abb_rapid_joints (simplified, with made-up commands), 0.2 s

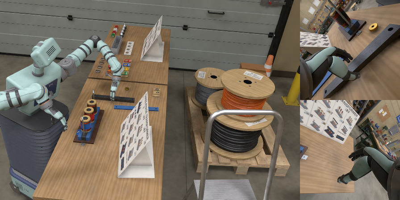R joints 140 95 -95 121 -115 90 -150, 502 -258 1053, 0 0 -100, 100 0 0, 66, tips 12 0 105, 18 79 106, 3 79 105. L joints 108 118 -108 123 144 -52 -46, 409 346 844, 0 0 -100, -42 91 0, 44, tips 13 -11 105, 20 -68 106, 5 -68 105. Torso joints 126. Base. Camera 1437 -1107 2085, -37 73 -58, 87 49 6
T_ROB_R: MoveAbsJ [140.5,95.3,-94.9,121.4,-115.0,90.1,-150.1], v10, fine, tool0;
T_ROB_R: g_MoveTo 66.0;
T_ROB_R: Set_thumb [12.4,0.0,104.8];
T_ROB_R: Set_index [17.8,78.6,105.7];
T_ROB_R: Set_middle [2.9,78.6,105.4];
T_ROB_L: MoveAbsJ [108.4,117.5,-108.0,123.5,143.5,-52.3,-45.6], v10, fine, tool0;
T_ROB_L: g_MoveTo 44.2;
T_ROB_L: Set_thumb [12.8,-11.1,104.6];
T_ROB_L: Set_index [19.8,-67.8,105.5];
T_ROB_L: Set_middle [5.2,-67.8,105.4];
Set_torso [126.2];
Set_base [0.0,0.0,0.0];

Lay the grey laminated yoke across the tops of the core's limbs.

T_ROB_R: g_MoveTo 65.7;
T_ROB_R: Set_thumb [12.5,0.9,104.8];
T_ROB_R: Set_index [17.7,78.0,105.7];
T_ROB_R: Set_middle [2.9,78.8,105.4];
T_ROB_L: MoveAbsJ [107.4,117.0,-108.9,123.5,142.8,-50.2,-47.2], v50, fine, tool0;
T_ROB_L: g_MoveTo 44.5;
T_ROB_L: Set_thumb [12.9,-10.8,104.6];
T_ROB_L: Set_index [19.7,-67.2,105.5];
T_ROB_L: Set_middle [5.2,-67.6,105.4];
Set_base [0.0,0.2,0.0];
